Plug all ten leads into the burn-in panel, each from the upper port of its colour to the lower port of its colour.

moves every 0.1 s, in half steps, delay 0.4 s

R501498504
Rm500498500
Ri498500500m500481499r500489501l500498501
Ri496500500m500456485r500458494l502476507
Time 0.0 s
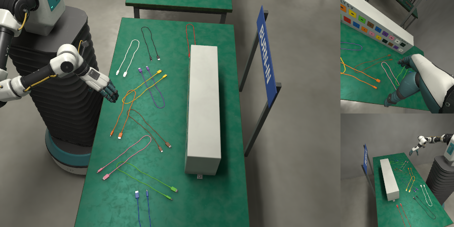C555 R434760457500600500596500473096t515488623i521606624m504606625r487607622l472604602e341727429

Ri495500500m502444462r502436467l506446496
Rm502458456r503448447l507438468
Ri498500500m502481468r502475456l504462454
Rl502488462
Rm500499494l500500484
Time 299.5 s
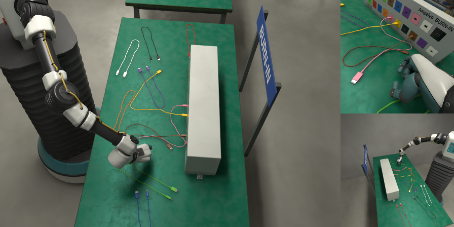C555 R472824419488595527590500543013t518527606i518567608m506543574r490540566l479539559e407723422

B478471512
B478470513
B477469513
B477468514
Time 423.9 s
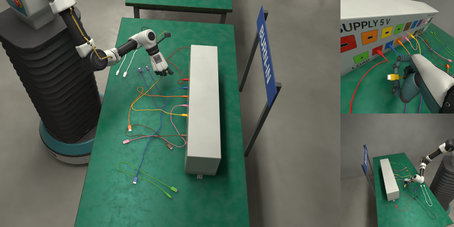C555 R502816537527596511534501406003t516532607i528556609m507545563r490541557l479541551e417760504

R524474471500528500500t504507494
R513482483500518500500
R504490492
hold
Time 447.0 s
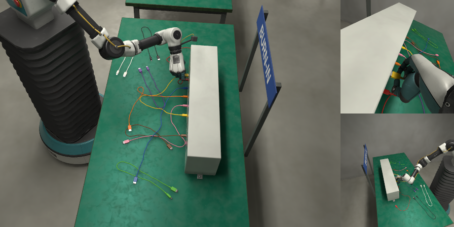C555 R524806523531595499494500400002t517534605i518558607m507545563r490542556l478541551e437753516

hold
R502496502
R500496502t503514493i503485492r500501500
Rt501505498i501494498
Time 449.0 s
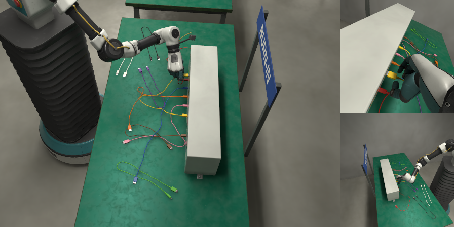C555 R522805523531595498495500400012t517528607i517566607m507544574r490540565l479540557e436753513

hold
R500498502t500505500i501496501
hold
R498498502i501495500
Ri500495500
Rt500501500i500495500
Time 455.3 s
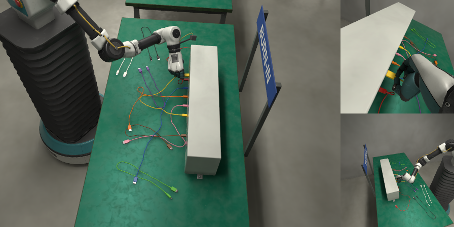C555 R522805523529596499495500400000t517539607i519553609m507545563r490543556l478542551e436752513

Rt499490500i498513499m499499509r500498508
Rt499488502i498513501r500499505l500500502
Rt499494500i499505501m500500502r500500502l500500502
Rt500499499m500500502r500500502
R500494502t500497499i500502500l500500502
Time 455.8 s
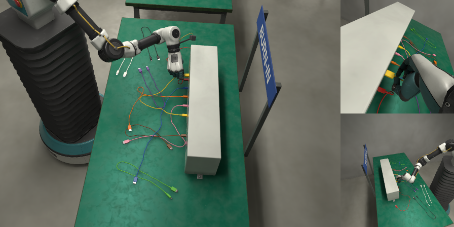C555 R521805523529596499494500400000t518537606i519557607m507543569r490541561l479540555e436752513

R492480502r500500501
R482466503498498500500
R461454508498496498500l501499501
R447454515500492498500t500501500
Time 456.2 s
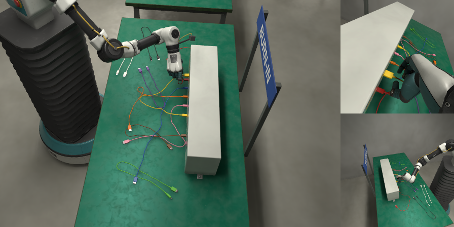C555 R520805522529596499494500400011t517528606i517566608m506543574r490540566l478540557e436752512

R450462527500482500500
R462476540500470500500t499500500i500499500
R471496558500466500500t500503499i500497499m500500499r500500499
R476514575500470500500t500501500i500499500m500501500r500501500
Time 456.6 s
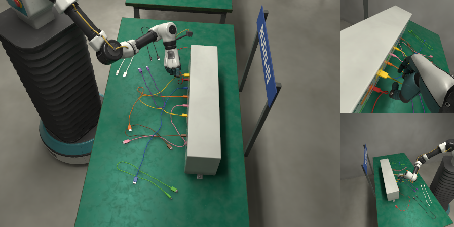C555 R517800523529596498496499400016t517525606i517568608m506543575r490540566l478540559e436749506

R477536585m500501500r500501500
R477550589500500500500r500500501
R475562589500514500500
R477566583500524500500m500499500
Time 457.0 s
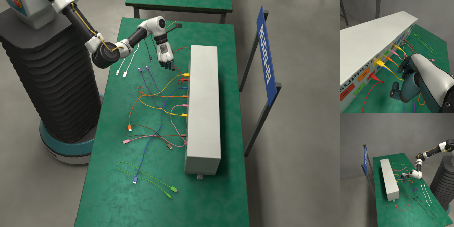C555 R508795533530595504516499401013t517527606i517567607m506543574r490540566l479539559e433746499

R480566569500532500500r500500499
R485560553500536500500
R488554541500538500500
R490546535500536498500
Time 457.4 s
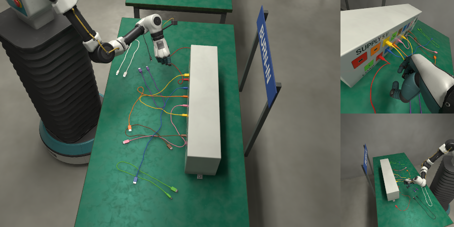C555 R504805548530595504516500401014t517527606i517567608m506544574r490540567l479539559e423764521

R490536528500530498500
R493524518500520500500
R493512510500510500500
hold
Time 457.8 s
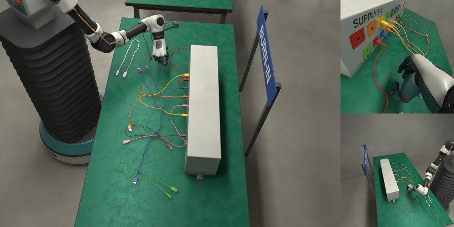C555 R501819560529596496489500401013t517527606i517567608m506543574r490540566l479539559e421768544

R498496500
hold
hold
hold
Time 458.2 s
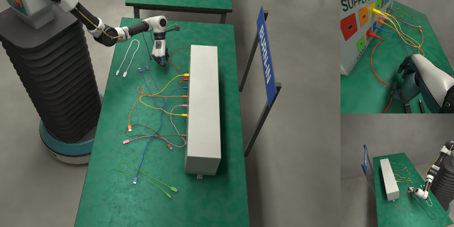C555 R500824564529595492476499403013t517527606i517567608m506543574r490540566l479539559e423766553

hold
hold
R496496498
hold
R498496500
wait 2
B501502498
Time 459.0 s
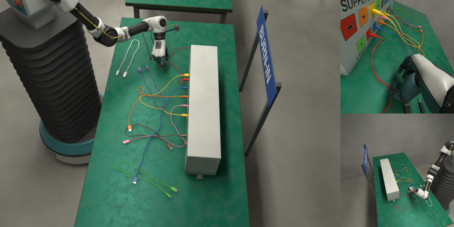C555 R500824564529595493476500403013t517527606i517567608m506543574r490540566l479539559e423767553

B505507493
B510514486
B516521479
B522528472
R498496506 B527534465
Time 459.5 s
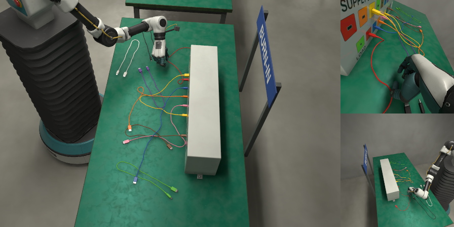C555 R500824563529595493476500403013t517527606i517567608m506543574r490540566l479539559e423767553

B531539459
B535544454
B539548450
B541550447
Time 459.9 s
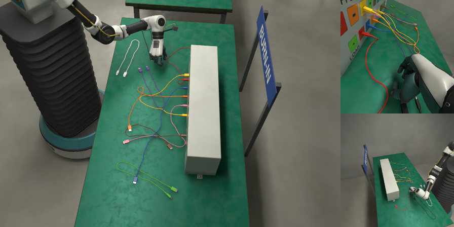C555 R496824565528595491469500405013t517527606i517567608m506543574r490540566l479539559e419767559

B543553444
B544554443
B545555442
B544553444
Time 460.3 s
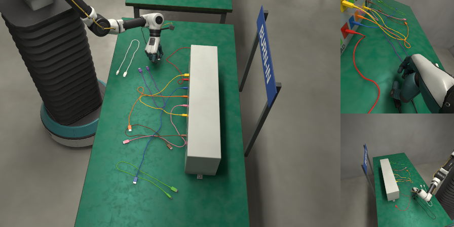C555 R489824568527595487456500410013t517527606i517567608m506543574r490540566l479539559e413767572

B543552445
B540549448
B537546451
B533541457
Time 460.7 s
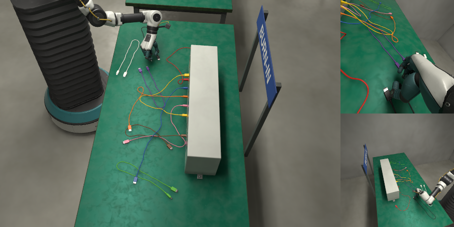C555 R482824573525595483443500418013t517527606i517567608m506543574r490540566l479539559e407767590

B529537462
B525532467
B520525474
B514518482
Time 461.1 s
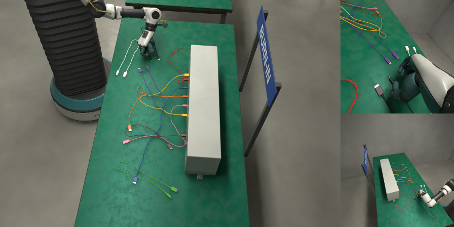C555 R476824579521595479430500429013t517527606i517567608m506543574r490540566l479539559e405767608

B508511488
hold
hold
hold
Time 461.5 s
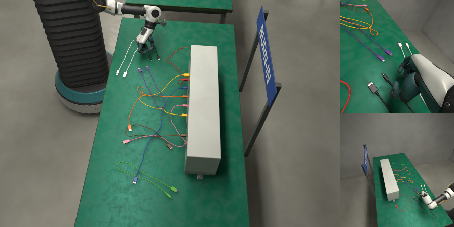C555 R473824583519595477424499435013t517527606i517567608m506543574r490540566l479539559e405767619

hold
hold
hold
hold
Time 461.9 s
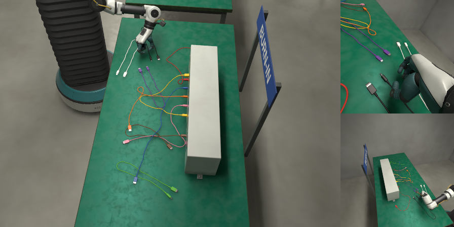C555 R472824583519595477423500437013t517527606i517567608m506543574r490540566l479539559e405767621

hold
hold
hold
hold
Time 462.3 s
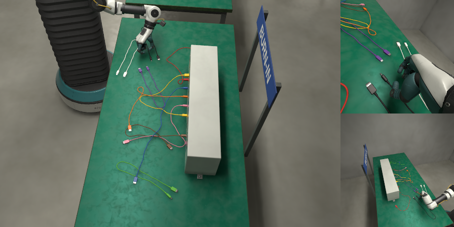C555 R473824583519595477423500437013t517527606i517567608m506543574r490540566l479539559e405767621

R512512489
R524526479
R526532478500502500500
R518530483
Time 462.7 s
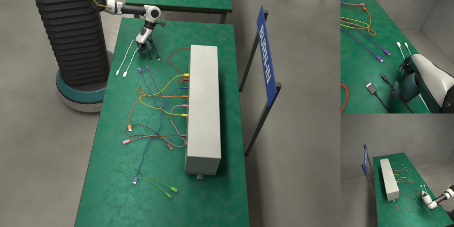C555 R472824583519595477423500437013t517527606i517567608m506543574r490540566l479539559e405767621

R509528492
R502524499
R497514502
Rt500499501
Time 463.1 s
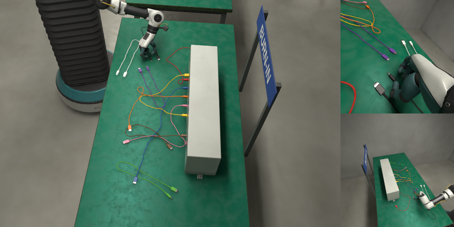C555 R477830579518596477422500437013t517527606i517567608m506543574r490540566l479539559e411763622

hold
hold
Rt500504501i500496500
Ri500496501
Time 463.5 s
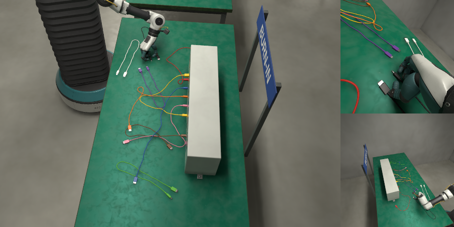C555 R478833579519595476422500437013t517528605i518567607m506543574r490540566l479539559e416760624

Ri500496501
Rt500503501i501496501
Ri501495501
Rt499499501
Rt499497500i500495500
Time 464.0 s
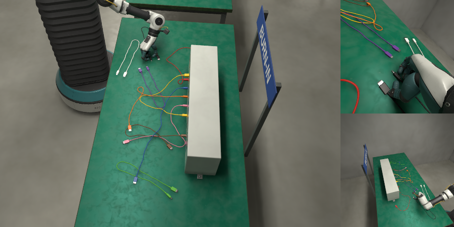C555 R478833579519595477422500437010t518529605i518564607m506543574r490540566l479539559e416760624

Ri500495500
Ri500495500
Rt500499501i500496500
Ri501496500
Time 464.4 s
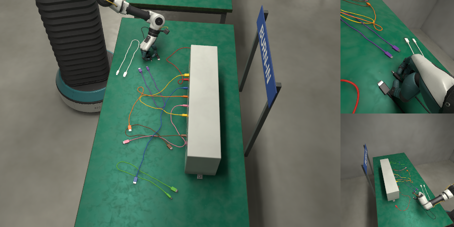C555 R478833578519595476422500437006t518531606i519560608m506543574r490540566l479539559e416760624

Ri501496500
Ri500498500
Rt500509498i501493496m500501499r500500499l500500499
Rt502520492i503485488m500500497r500500497l500500497
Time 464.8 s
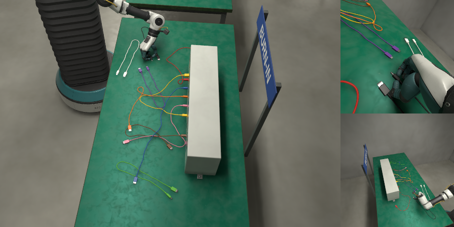C555 R478833578519595476422500437006t518529605i519556607m506543574r490540566l479539559e416760624

Rt503526486i505479482
R494496502m500500497r500500497
R494484502t503525484i506475480m500500497r500500497l501501498
R488464501501498502500t503525483i506474478m500500497l501501498
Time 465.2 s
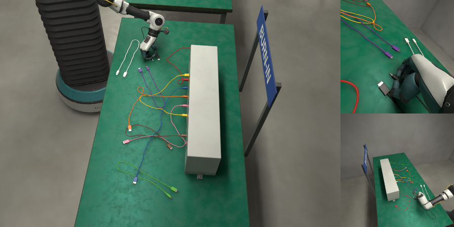C555 R478833578519595477422500437003t518530605i519553607m506543574r490540566l479539559e416760624

R483442499500492500500t503523483i506475478m500500497r500500497l501501498
R464434497500482500500t502519487i505477482m500500497r500500497l500500498
R450442497500474500500t502515490i505480485m500500497l500500498
R438448498500470500500t502518487i505478482m500500497r500501497l500500498
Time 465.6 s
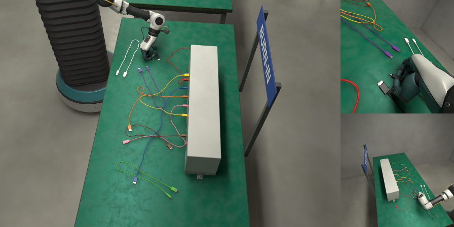C555 R478833579519595477422500437000t518534606i519554608m506543571r490540563l479539556e415761624

R433448497501466502500t503520485i506476479m500500497l500501498
R430446496501464502500t503523483i507474477m500501498
R441454499501468502500t503524481i507474475r499501499
R457466500500476500500m500501499l500501499
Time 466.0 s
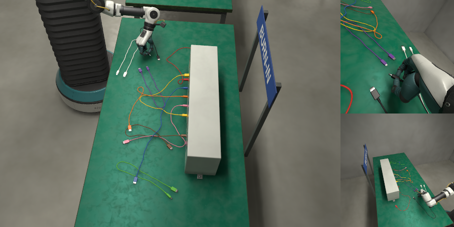C555 R472821578521596479429500429000t518534607i519555609m506543566r490540559l479540553e401767616

R478480503500488500500t503524482m500501499r499502499
Rt503520485i506476479
Rt502516488i505479483m500501498r500501498l500501499
Rt501512491i504482487m500501498r500501498
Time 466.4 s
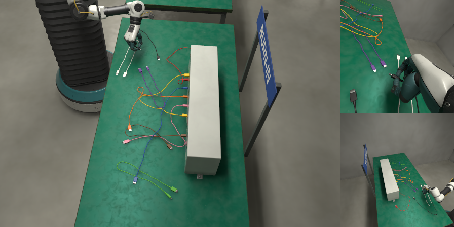C555 R460813577524596484446500416000t518534607i519555609m506544563r491541557l479541551e381770604

Rt501509493i504484489r500501499
Rm500500501
hold
R500498500
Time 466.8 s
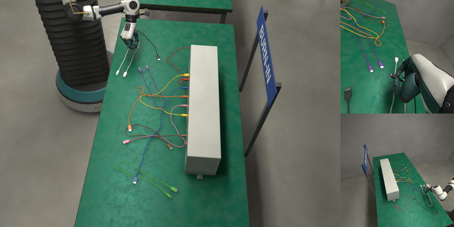C555 R456809578525596486453500412000t518535607i519555609m506545562r490543556l478542550e376769601

hold
hold
R501498502
hold
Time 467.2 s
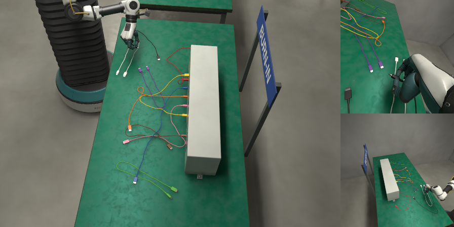C555 R456810578525596486452500412001t518534607i519554609m506546562r490543555l478543550e377769601

Rr500500501l500499501
hold
B499497501
B497494503
B495491505
B494489506
B493486507
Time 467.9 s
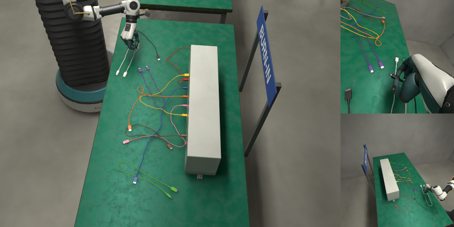C555 R457810577525596486452500412001t518534607i519554609m506546562r490543556l478542550e377769601

B492483509
B490480511
B489478512
B487475513
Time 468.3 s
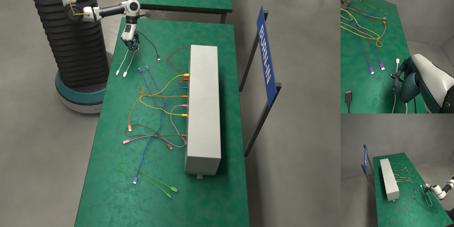C555 R457810576525596487453500412001t518534607i519554609m506546562r490543556l478542551e377769597

B486473514
B485471515
B485469516
B484467517
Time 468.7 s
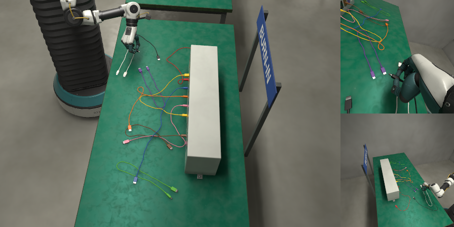C555 R459810569526596487456500410001t518534607i519554609m506546562r490543556l478542551e378769589

B483465518
B482463519
B482462520
B481461520
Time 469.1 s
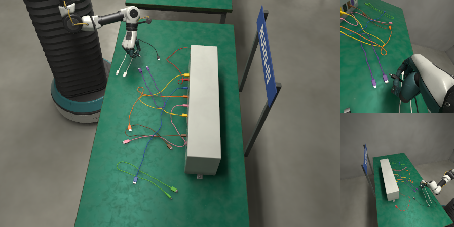C555 R460810562526596488460500408001t518534607i519554609m506546562r490543556l478542551e379769577

B480461521
B480460521
B480460521
B480459521
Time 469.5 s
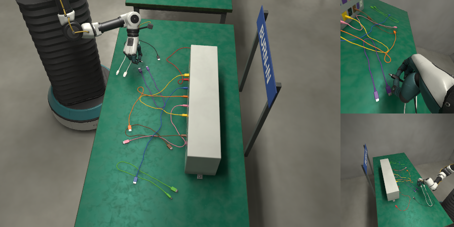C555 R463810551527596490465500406001t518534607i519554609m506546562r490543556l478542551e381769561

B480458522
B480458522
B480459521
B480460520
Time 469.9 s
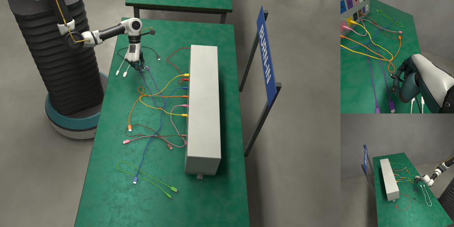C555 R468810538528596492472500404001t518534607i519554609m506546562r490543556l478542551e385769544

B481461520
B481462520
B482463520
B482464519
